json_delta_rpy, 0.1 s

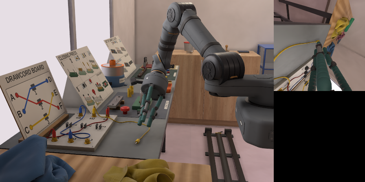R 477 -48 61, 12 77 -63, -84 42 35, 25. Base. Camera 296 1024 457, 18 -95 -25, -98 -19 0

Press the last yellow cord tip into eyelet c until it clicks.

{"arm": {"position": {"x": -1.6, "y": 0.9, "z": -2.8}, "rotation": {"roll": 0.9, "pitch": 0.3, "yaw": -0.6}}}
